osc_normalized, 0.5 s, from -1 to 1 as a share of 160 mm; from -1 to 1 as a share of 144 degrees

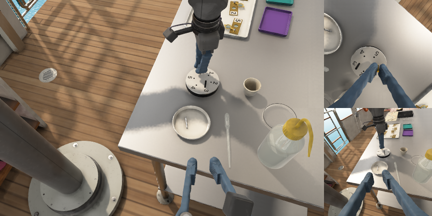R 628 -238 192, 0 87 -50, 100 0 0, 22. L 665 110 50, 0 0 -100, -12 99 0, 3. Camera 579 -375 640, -5 51 -86, 100 -1 -6

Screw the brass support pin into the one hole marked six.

[0.000, 0.000, 0.000, 0.000, 0.000, 0.000, 0.65, 0.000, -0.001, -0.011, 0.000, 0.000, 0.087, 0.70]
